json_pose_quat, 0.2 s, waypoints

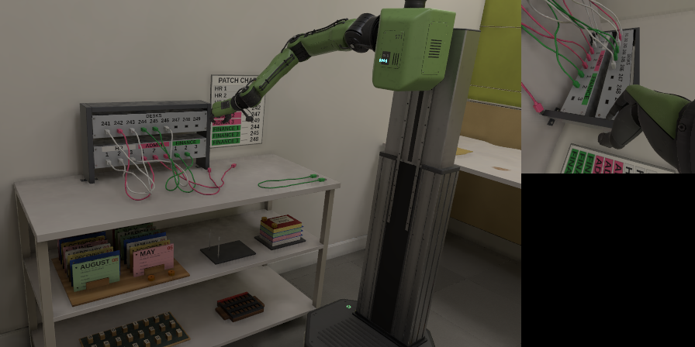R 287 -721 985, -32 -72 -62, 90 -43 3, 17, tips 15 25 125, 14 70 127, 7 43 74, -10 40 66. Base. Camera 1286 894 1352, -58 -76 -30, -80 59 7
{"arm": {"position": [0.287, -0.721, 0.985], "rotation": [0.243, 0.765, 0.474, -0.362], "gripper": 0.017, "thumb": [0.015, 0.025, 0.125], "index": [0.014, 0.070, 0.127], "middle": [0.007, 0.043, 0.074], "ring": [-0.010, 0.040, 0.066]}, "base": [0.000, 0.000, 0.000]}

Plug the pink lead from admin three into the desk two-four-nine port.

{"arm": {"position": [0.287, -0.721, 0.980], "index": [0.013, 0.070, 0.126], "middle": [0.006, 0.043, 0.074]}}
